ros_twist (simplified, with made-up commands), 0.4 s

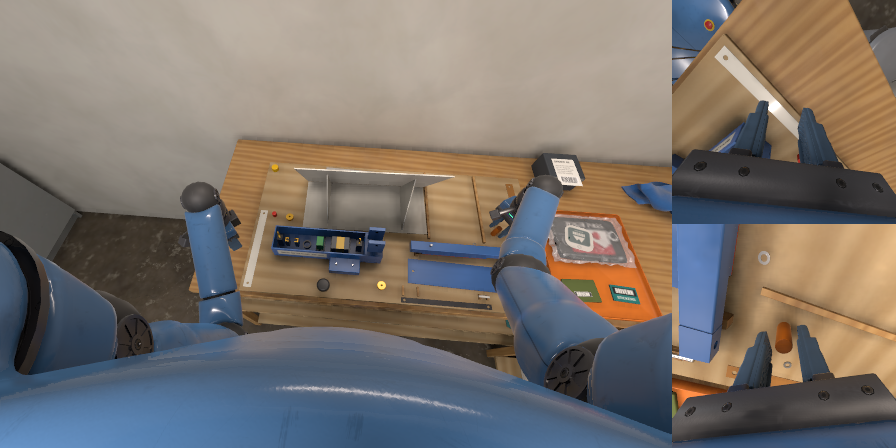R 549 -486 850, 0 0 -100, 87 50 0, 32. L 407 335 917, 0 0 -100, 77 63 0, 36. Base. Camera 94 6 1671, 46 4 -89, 9 -100 0

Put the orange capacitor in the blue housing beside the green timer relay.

right_twist: {linear: {x: 0.001, y: 0.001, z: -0.001}, angular: {x: 0.00, y: 0.00, z: 0.00}}
right_gripper: {position: 0.000}
left_twist: {linear: {x: 0.000, y: 0.000, z: 0.000}, angular: {x: 0.00, y: 0.00, z: 0.00}}
left_gripper: {position: 0.036}
cmd_vel: {linear: {x: 0.000, y: 0.000}, angular: {z: 0.000}}
